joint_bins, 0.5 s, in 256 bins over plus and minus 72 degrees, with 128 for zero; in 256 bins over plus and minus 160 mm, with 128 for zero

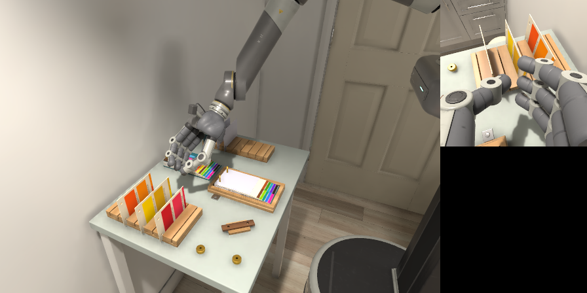R joints 2 65 18 89 77 33 -59, 712 306 130, 30 71 -64, 91 -42 -4, 7, tips 0 -16 175, 30 14 178, 0 15 178, -30 14 178. Torso joints 892. Base. Camera 369 869 599, 32 -79 -53, -93 -37 -1

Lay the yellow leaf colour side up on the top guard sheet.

118 132 123 113 114 123 128 12 128 128 128 128 128 128 128 128 128 128 128 128 128 128 128 128
